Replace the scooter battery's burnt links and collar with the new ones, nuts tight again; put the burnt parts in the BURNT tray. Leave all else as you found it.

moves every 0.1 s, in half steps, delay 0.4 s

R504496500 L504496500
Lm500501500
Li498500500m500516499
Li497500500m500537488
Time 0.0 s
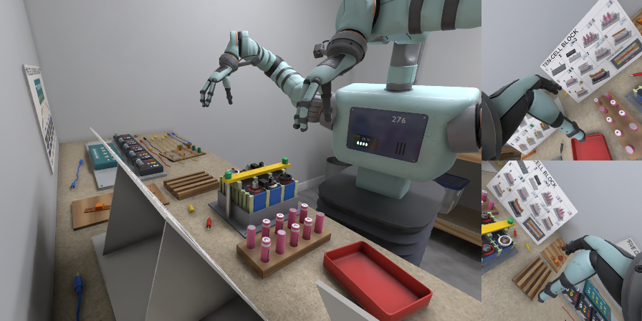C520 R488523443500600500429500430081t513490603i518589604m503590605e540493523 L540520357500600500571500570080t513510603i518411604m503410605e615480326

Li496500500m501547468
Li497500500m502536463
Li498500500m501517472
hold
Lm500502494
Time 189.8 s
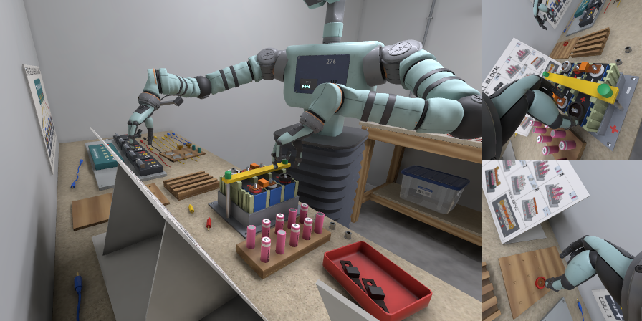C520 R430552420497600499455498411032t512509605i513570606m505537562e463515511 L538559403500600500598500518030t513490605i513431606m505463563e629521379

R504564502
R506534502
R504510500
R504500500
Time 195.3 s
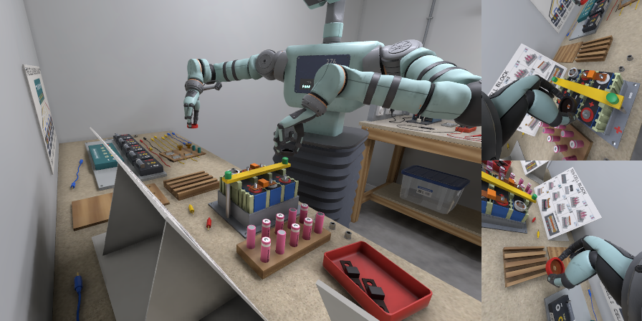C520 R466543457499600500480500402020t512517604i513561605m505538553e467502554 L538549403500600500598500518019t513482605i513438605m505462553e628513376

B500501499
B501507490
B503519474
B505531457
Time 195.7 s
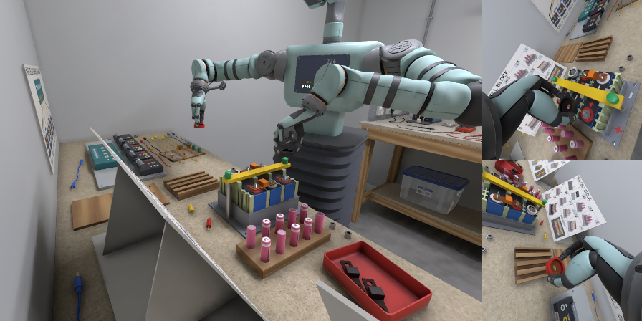C520 R469543460500600500484500401020t512517604i513561605m505538553e468500556 L538549403501600500598499518019t513482605i513438605m505462553e628513376

B507539445
B508543439
B507542441
B506536448
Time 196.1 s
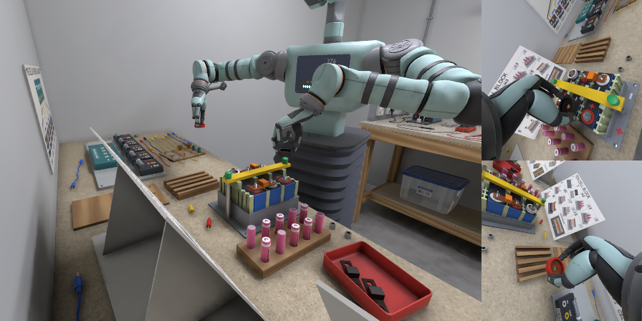C520 R469544463500600500480500402020t512517604i513561605m505538553e474500558 L536548404501600500599499514019t513482605i513438605m505462553e627513372

B505527461
B503515478
hold
hold
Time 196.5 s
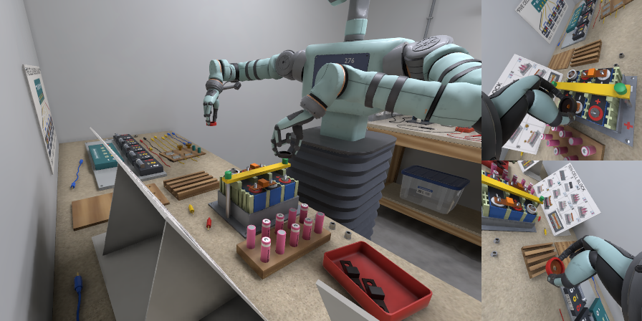C520 R480543468499600500463500407020t512517604i513561605m505538553e499501563 L536549397500600500600500496019t513482605i513438605m505462553e617513353

hold
hold
hold
hold
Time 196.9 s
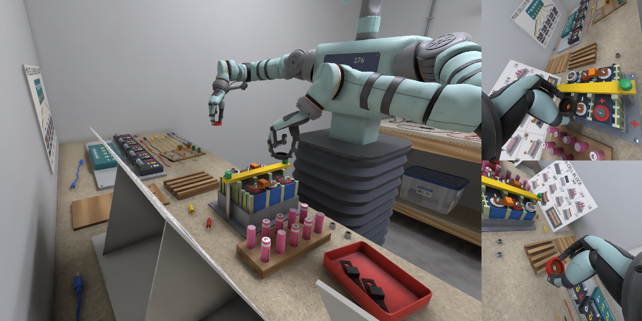C520 R483543471500600500456500410020t512517604i513561605m505538553e511500564 L533549396500600500599500488019t513482605i513438605m505462553e611513345

hold
hold
hold
hold
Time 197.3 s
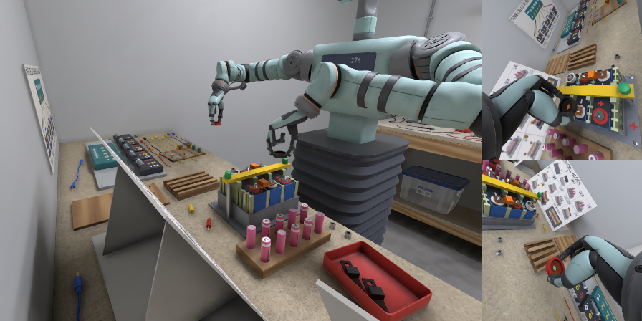C520 R483543472500600500456500410020t512517604i513561605m505538553e510500564 L533549398500600500599499489019t513482605i513438605m505462553e611513346

R521500477 L519498479500510500500
R544502448 L536500455500520500500
R563504426500502500500 L554502432500528500500
R573508413 L565504418500534500500
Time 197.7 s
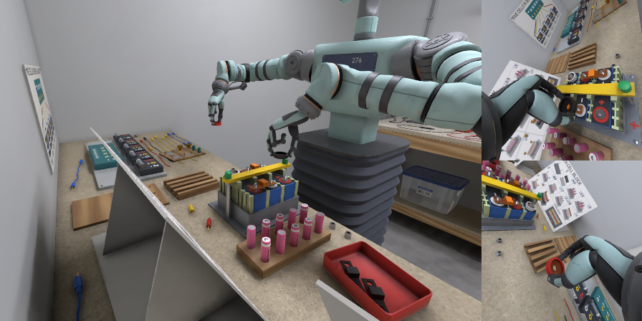C520 R483543472500600500456500410020t512517604i513561605m505538553e510500564 L533549397500600500599500489019t513482605i513438605m505462553e611513346

R577508407500502500500e458568397 L569504413502536500500
R577508409500502500500e464564383 L567504416500538500500
R577508409500502500500e472552377 L567504416500540500500
R577508411500502500500e483544371 L567504418500540500500
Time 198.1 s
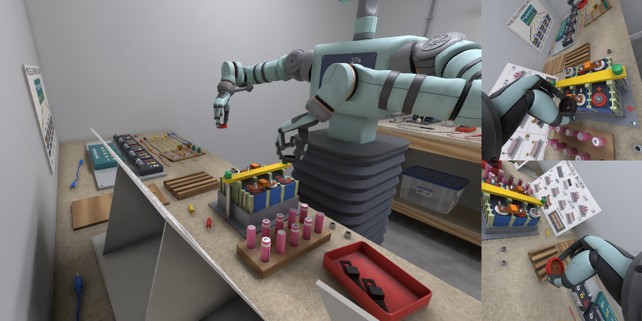C520 R491545462500600500456500410020t512517604i513561605m505538553e505507556 L539549389501600499597499475019t513482605i513438605m505462553e623510342

R577508411498504500500 L567504416500538500500
R577510409 L567510418500538500500
R575510411500502500500 L559532426498536500500
R575510411 L550556438498532498500
